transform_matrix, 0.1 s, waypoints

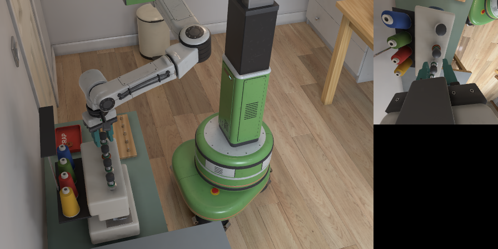R 614 399 1063, 0 0 -100, -96 -26 0, 35. Base. Camera 709 1486 2128, -24 -69 -69, -94 33 0
matrix: 0.262 -0.965 0.004 0.614 -0.965 -0.262 0.005 0.399 -0.004 -0.005 -1.000 1.063; gripper: 0.035
base: 0.000 0.000 0.000

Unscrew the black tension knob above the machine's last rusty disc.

matrix: 0.270 -0.963 -0.004 0.613 -0.963 -0.270 0.004 0.388 -0.005 0.003 -1.000 1.040
